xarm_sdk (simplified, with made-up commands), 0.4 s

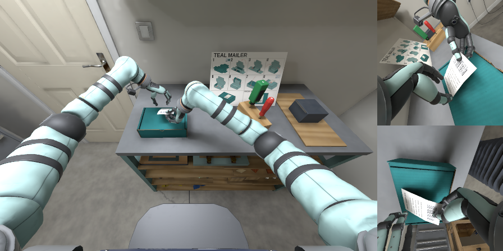R 524 97 133, 51 79 -34, -46 -8 -88, 0, tips 13 35 104, 18 43 105, 4 43 105. L 595 135 133, 0 0 -100, -18 98 0, 39, tips 13 -14 105, 18 -65 105, 3 -65 105. Base. Head 0 46. Camera 118 2 547, 63 0 -78, 0 -100 0
right.set_servo_cartesian([524.3, 96.7, 132.7, -111.1, 19.0, -40.3])
right.set_gripper_position(0)
right.move_thumb(12.8, 34.6, 104.0)
right.move_index(17.5, 42.7, 105.3)
right.move_middle(3.8, 43.5, 104.5)
left.set_servo_cartesian([595.4, 134.6, 133.4, -179.8, -0.1, -169.4])
left.set_gripper_position(414)
left.move_thumb(13.0, -13.6, 104.8)
left.move_index(17.7, -65.3, 105.3)
left.move_middle(3.1, -65.5, 105.0)
base.move(0.0, 0.0, 0.0)
head.move(0.1, 46.0)

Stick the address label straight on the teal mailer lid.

right.set_servo_cartesian([516.9, 94.6, 106.6, -116.3, 24.5, -42.3])
right.move_thumb(14.4, 45.8, 99.9)
right.move_index(16.9, 34.2, 101.9)
right.move_middle(3.7, 39.5, 102.4)
left.set_servo_cartesian([595.5, 112.3, 113.0, -179.7, 0.0, -169.4])
left.set_gripper_position(415)
left.move_thumb(12.5, -13.0, 104.4)
left.move_index(18.2, -65.9, 105.3)
base.move(0.1, -0.2, 0.0)
head.move(0.2, 46.0)
